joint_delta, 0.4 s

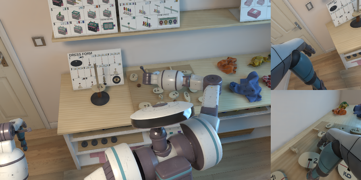R joints 108 47 -95 95 32 -88 154, 880 -345 866, 57 3 -82, 7 -100 2, 65, tips 21 0 153, 22 115 155, 9 54 93. L joints 27 60 46 120 71 -103 7, 503 597 1106, 0 0 -100, -100 0 0, 119, tips 22 14 152, 30 -130 154, 6 -130 154. Torso joints 411. Base. Camera -305 301 2150, 63 -27 -73, -38 -92 1

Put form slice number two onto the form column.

R491485501468496515494495t500503500i500496500m500500500 L500501498499500501500500 B500500500
